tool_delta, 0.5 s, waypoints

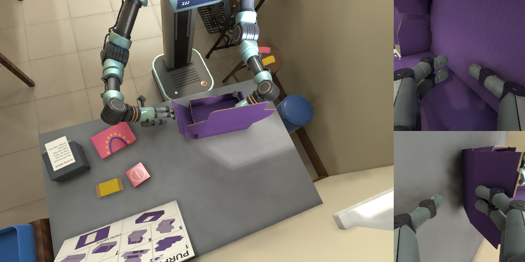R -32 823 338, 77 62 18, 60 -79 15, 47, tips 0 -33 146, 12 31 147, -12 31 147. L 213 863 349, -64 69 -33, 62 72 30, 29, tips 0 23 144, 12 -24 146, -12 -24 146. Base. Camera 895, 10 94 33, 99 -11 0

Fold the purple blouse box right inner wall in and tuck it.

R498566554500501501499t500501500i500500500m500500500 L502517515502502499534t500533504i500500500m500500500 B500500500
